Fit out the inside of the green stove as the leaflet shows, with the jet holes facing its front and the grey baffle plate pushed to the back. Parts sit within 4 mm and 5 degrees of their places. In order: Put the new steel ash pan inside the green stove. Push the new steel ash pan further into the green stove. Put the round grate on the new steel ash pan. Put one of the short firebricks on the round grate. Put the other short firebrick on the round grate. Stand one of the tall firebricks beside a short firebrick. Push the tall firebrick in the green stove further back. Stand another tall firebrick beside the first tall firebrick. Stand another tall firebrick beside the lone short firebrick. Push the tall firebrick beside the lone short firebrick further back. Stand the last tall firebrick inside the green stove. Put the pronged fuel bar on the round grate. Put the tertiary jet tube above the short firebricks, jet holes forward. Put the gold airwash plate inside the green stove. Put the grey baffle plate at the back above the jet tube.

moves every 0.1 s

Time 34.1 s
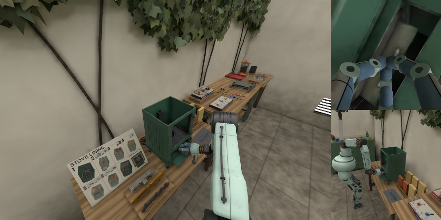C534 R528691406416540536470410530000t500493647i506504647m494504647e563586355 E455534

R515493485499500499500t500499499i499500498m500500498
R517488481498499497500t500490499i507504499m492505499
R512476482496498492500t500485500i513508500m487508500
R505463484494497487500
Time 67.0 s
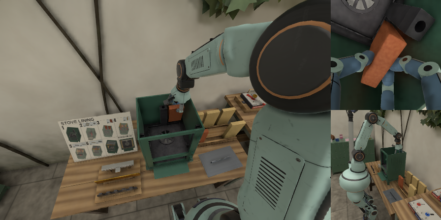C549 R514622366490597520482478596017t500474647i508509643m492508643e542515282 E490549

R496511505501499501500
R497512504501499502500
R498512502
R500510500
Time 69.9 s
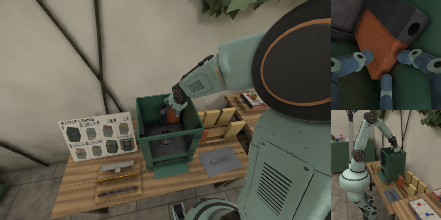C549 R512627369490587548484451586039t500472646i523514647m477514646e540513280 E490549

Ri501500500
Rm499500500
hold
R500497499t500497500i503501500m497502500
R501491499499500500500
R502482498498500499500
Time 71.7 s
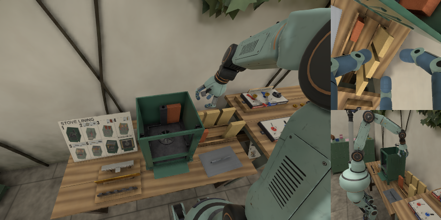C549 R549611365483597518483479596046t500469646i527515647m473516646e552512278 E490549

R521550497493499501500
R517552497494500501500
R513552496494500500500
R508553496494499500500
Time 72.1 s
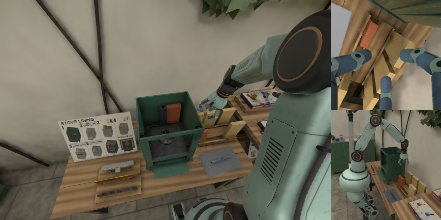C549 R559636364481598507482489598046t500469646i527515647m473516646e557520293 E490549

R504554495495499499500
R500552495496500499500
R497546496496500499500
R496537497497500499500
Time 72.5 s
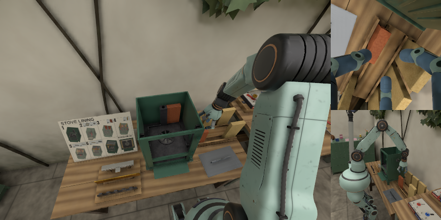C549 R559659361482598499481497598046t500469646i527515647m473516646e559531307 E490549

R497525498498500499500
R498516498
R499507499
hold
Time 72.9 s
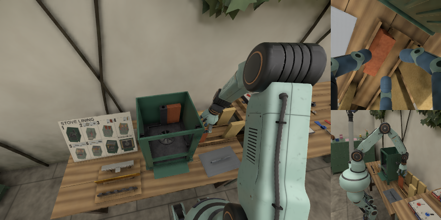C549 R558666361483598498481499598046t500469646i527515647m473516646e559535311 E490549

hold
R500506500
R500513500
R500519500
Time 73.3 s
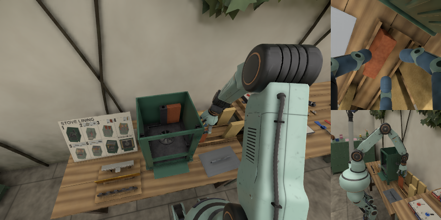C549 R558669361483598498481499598046t500469646i527515647m473516646e560537313 E490549

R500521500t500505500i495497500m505497500
R500519499t500511500i490494500m510494500
R500514500t500511500i490494500m510494500
R500507500t500506500i490494500m510494500
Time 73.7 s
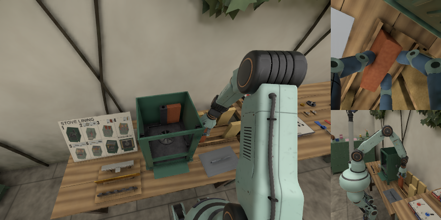C549 R558677360483598498481499598032t500475647i520512647m480512647e560542317 E490549

Rt500505498i495496497m504496498
Rt500516492i485489490m514490491
Rt500525486i476483481m523484482
Rt500526485i477482481m523482481
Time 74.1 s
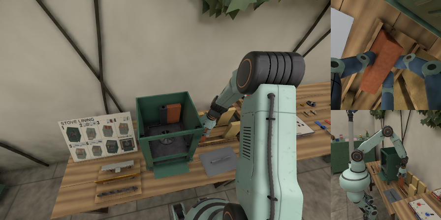C549 R558678360483598498481499598021t500476646i510511643m489511643e560542317 E490549

Rt500528485i482480486m517481486
Rt500527486i489480490m511481490
Ri490480490m510481490
Ri491479489m509480490
hold
R501499500t500528485i492479489m508480490
R501493500t500528486i483484485m516484486
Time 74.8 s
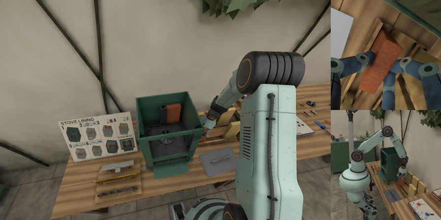C549 R558677361483598498481499598016t500475646i506510642m493510642e560542317 E490549

R500484500
R501471501
R501460501
R503448502501500499500
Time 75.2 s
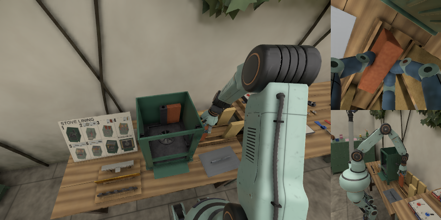C549 R558669361483598498481499598016t500476646i505511642m493510642e560535311 E490549

R503442502502499499500
R501443502503499499500i485483486
R499443502502499499500
R496442502502500499500
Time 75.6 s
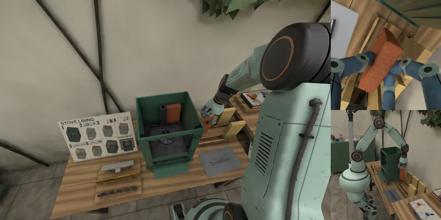C549 R559645362484599501481496598016t500476646i505511642m493510642e557523297 E490549

R494444502503500498500
R491444501503500497500
R490444500503500497500
R489443500503500498500
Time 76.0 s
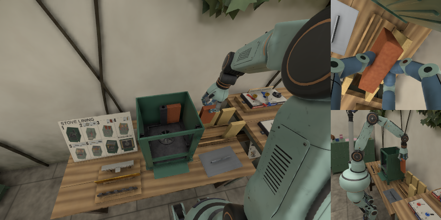C549 R556618362488599506480491598016t500476646i505511642m493510642e553514283 E490549

R489445500503500498500
R488444500503500497500
R487444500503500497500i486482486
R486444500503500498500
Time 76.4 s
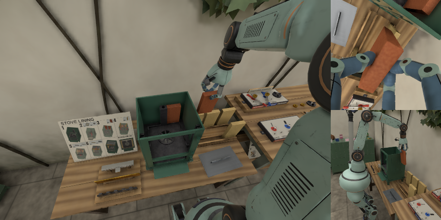C549 R550594362492599511480487597016t500476646i505510642m493510642e551510272 E490549

R485445499503500498500
R482448498503500498500
R477451498503500498500
R467462497503500500500
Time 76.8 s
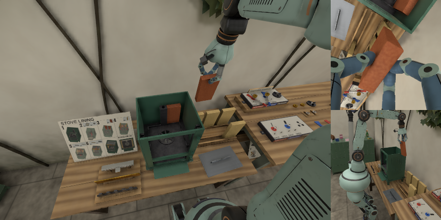C549 R542571362495599516479484596016t500476646i505510642m493510642e549508265 E490549

R458476495502500502500
R452492494501500503500
R448502494500500504500
R447508493500499505500
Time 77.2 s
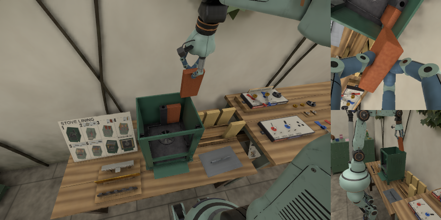C549 R522566359491598517480481596016t500476646i505510642m493510642e547508264 E490549

R446512493500499505500
R446514493501500505500
R447514493501500505500i487481487
R449514493500499505500
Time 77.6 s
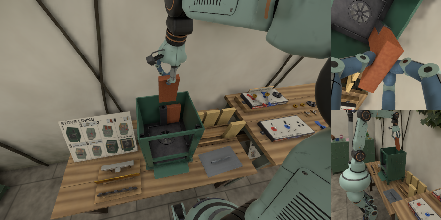C549 R499572356485597518481479596016t500476646i505510642m494510642e544508266 E490549

R453517494500499505500
R466524497500500504500
R479532499500500503500
R490542503
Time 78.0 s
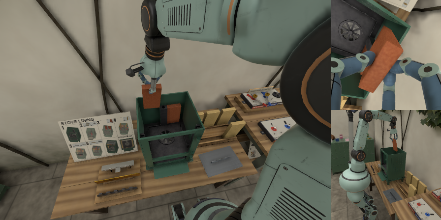C549 R484581354480596517482479596016t500475646i505510642m494510642e540510270 E490549

R497550505
R500554505501500501500
R500553505
R500548505
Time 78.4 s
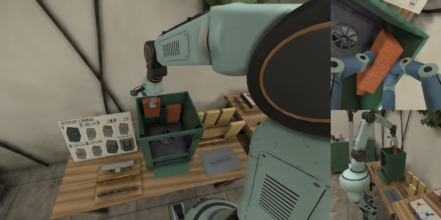C549 R481606357479596518482478596016t500475647i505510642m494510642e536513277 E490549

R500541504
R501529502
R501519501
R501507501
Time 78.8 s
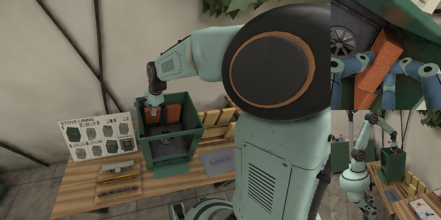C549 R481620358479596518482478596016t500475647i505510642m494510642e533516283 E490549

hold
hold
R500498499
R500499500
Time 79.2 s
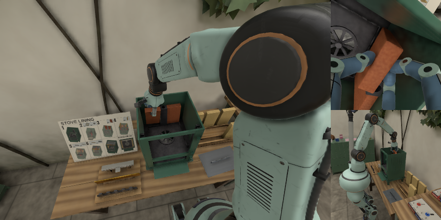C549 R481621358479596518482478596016t500475647i505510642m494510642e533517283 E490549

R500503501500500499500
R500507503500499498500
R499511505500499497500i488480487m515483486
R499513505500499496500
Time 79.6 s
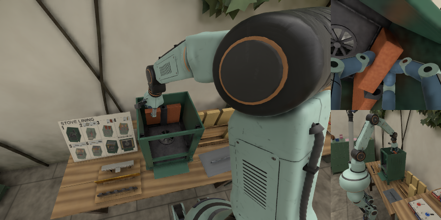C549 R481625360481597517480479596016t500475647i505510642m494510642e531518286 E490549

R500512503
R501510500
R501507499
R500506499
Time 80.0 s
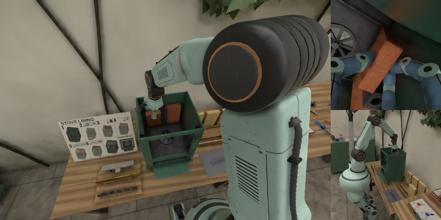C549 R481630360483597517480480596016t500475647i505510642m494510642e529520289 E490549

R500503499
hold
hold
hold
R501500500t500515494i492492494m508492494
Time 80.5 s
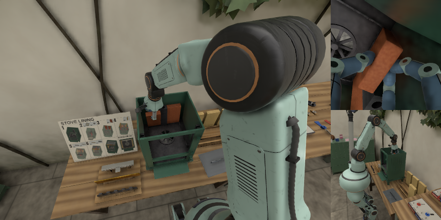C549 R481631360483597517480479596016t500475647i505510642m494510642e529521289 E490549

R501500500501500500500t500500499i499500500m501500500
Rt500498500i502501500m498501500
R501500500502500501500t500496500i503502500m496502500
R501500500t500496500i510503502m491503502
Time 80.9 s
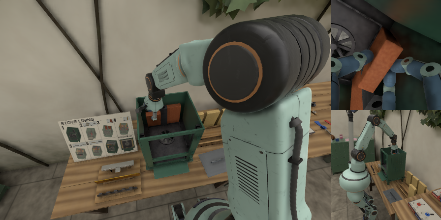C549 R481631360482596519480477595022t500471647i508512642m491512642e529520288 E490549

R501499500502500501500t500496500i514504503m488503503
R501498500504500501500t500498500i513502504m488502504
R503498499506500502500i509501503m491501503
R503498499507500503500t500501500
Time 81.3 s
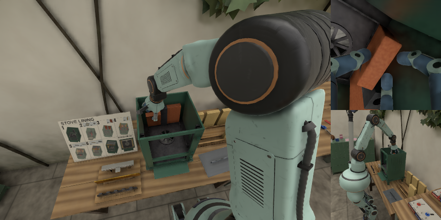C549 R482630360480594526481470593039t500468647i522514646m479514646e531519286 E490549

R503497500508501503500i503500501m497500501
R504497500508501503500i502500500m496500501
R504497500508500504500
R502496502508500503500t500501500m499500500
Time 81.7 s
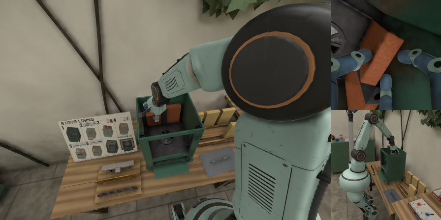C549 R483629361475589537483458589042t500469647i524514647m476514647e533516282 E490549

R501496504507500502500t500502500m499500500
R500495505505500501500
R499494506504500501500t500502500
R499496504t500502500
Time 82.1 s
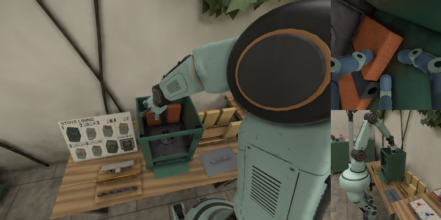C549 R483627363474586544484452586041t500471647i524514647m476514647e534515281 E490549

hold
hold
hold
hold
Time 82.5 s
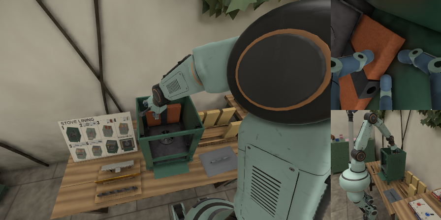C549 R483626363473586544484451586040t500472647i524514647m476514647e534515281 E490549

hold
R500501500
hold
hold
hold
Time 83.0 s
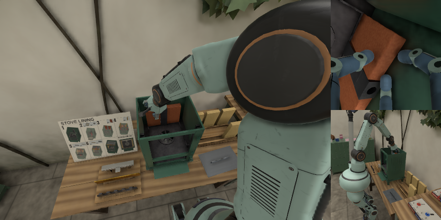C549 R483627363474586544484451586040t500472647i524514647m475514647e534515281 E490549

R504494499t500497499i503501500m497501499
R509487498498500499500m497502499
R516479496496501497500t500497500
R524473496495501497500i501501500m499501500
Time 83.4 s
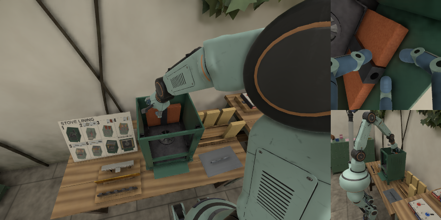C549 R488620362476588541483455588046t500469646i527515647m473516646e537513277 E490549

R532469498495501497500
R539467500494501496500
R543468503493501496500
R545472508493501496500
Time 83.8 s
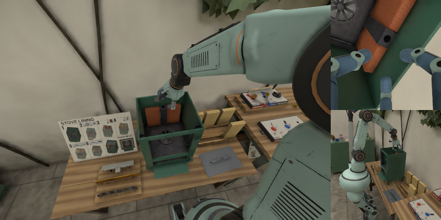C549 R506606363481592533483464592046t500469647i527515647m473516646e544510270 E490549

R548476513494501496500
R549482516494501496500
R550490518494501496500
R549499519494501496500
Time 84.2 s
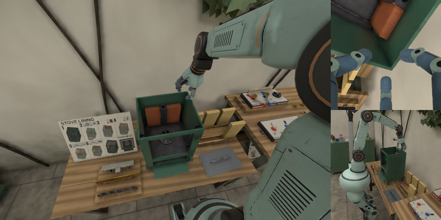C549 R524600368485596526482472594046t500469647i527516647m473516646e547510272 E490549

R549508521495500496500
R547517521495500496500
R544525520495501496500
R541530520496501497500
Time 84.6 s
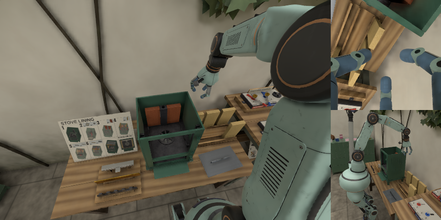C549 R545607377490598518481481596046t500469647i527516647m473516646e550515285 E490549

R538533519496501497500
R537536518496501497500
R534538517496500497500
R533540517497500497500
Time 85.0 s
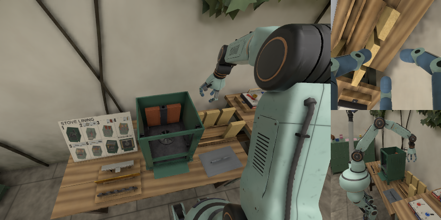C549 R563624386494599510481489597046t500469647i527516647m473516646e556525300 E490549

R531541517497501497500
R530542516497501498500
R528543515497500498500
R526544513497500498500
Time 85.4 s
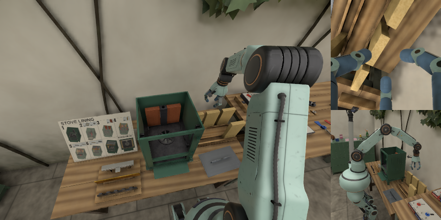C549 R576643393497600505481495598046t500469647i527516647m473516646e562538313 E490549

R522541511497501498500
R517536509497501498500
R511527506498500498500
R506518503
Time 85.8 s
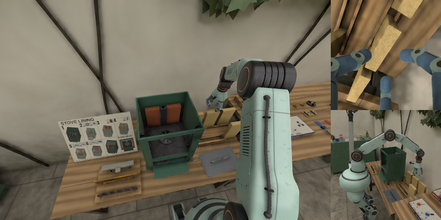C549 R582657396499600500482499598046t500469647i527516647m473516646e566551322 E490549

R503508501500500499500
hold
hold
hold
hold
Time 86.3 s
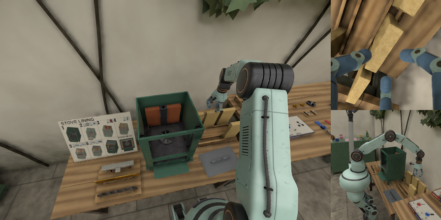C549 R583658396500600500482500598046t500469647i527516647m473516646e566552323 E490549

R500507500
R500514500
R500519500
R500520500500499500500t500506500i495497500m504497501
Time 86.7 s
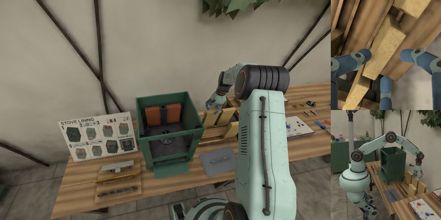C549 R583664396500600500482500598046t500469647i527516647m473516646e567555324 E490549

R499519499t500512500i490494500m509494501
R499514500t500513500i490494500m510494500
R500508500t500504500i490494500m511494500
Rt500509495i491493494m510493494
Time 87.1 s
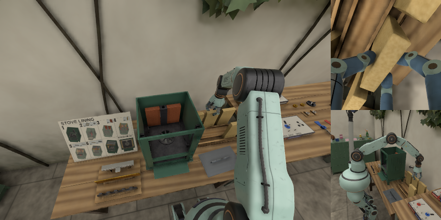C549 R583669396500600500481500598029t500475648i517512648m482512648e567558326 E490549

Rt500519489i482486487m519486487
Rt500529484i475482480m524482480
Ri481483485m519483485
Rt500529484i487481488m512482489
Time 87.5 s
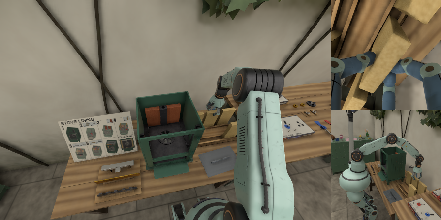C549 R583670396500600500481500598017t500476646i506511642m493511642e567558326 E490549

Rt500527486i491481491m509481491
Rt500528486i492480491
Rm508480491
Rt500528485i493479490m507480491
R500498500
R500493500t500529484i494479490m506480491
R500484500i495479491m505479491
R500473498501502500500
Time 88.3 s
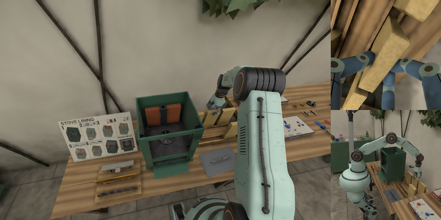C549 R583667396500600500481500598017t500475647i507510642m493510642e567557325 E490549

R499463496501505499500t500530484i497478492m503479492
R498454491501511497500
R496449485500515495500i498478492m502479492
R493448482500516495500t500531483i499478492m501479493
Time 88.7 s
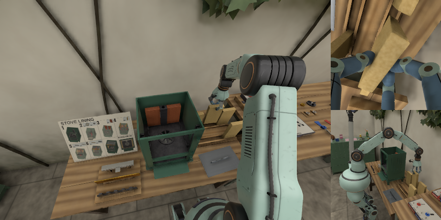C549 R582648392504600501495499600017t500475647i507509642m492509642e564543317 E490549

R491448482501517495500
R489448482501517495500
R487449483501517495500
R483450484502517496500
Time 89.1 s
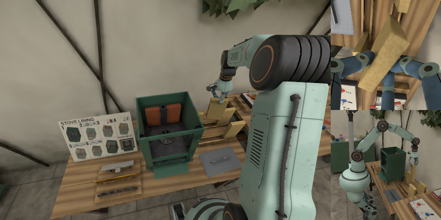C549 R578626384512599502521496598017t500475647i507509642m492509642e558529305 E490549

R480452485503516497500
R477453486503516498500i500478493m501479493
R475453488503516498500
R473453489503516499500
